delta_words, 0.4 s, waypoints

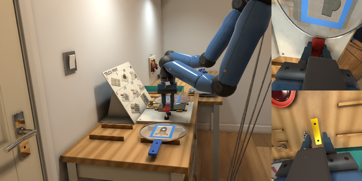R 222 390 1684, -3 99 -14, -98 -1 20, 36. L 144 378 1206, 1 100 0, 96 -1 -28, 32. Base. Camera 443, -1 23 97, 100 6 0

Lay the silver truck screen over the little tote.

R right 0 L down 28 tipleft 1 close 32 B500500500
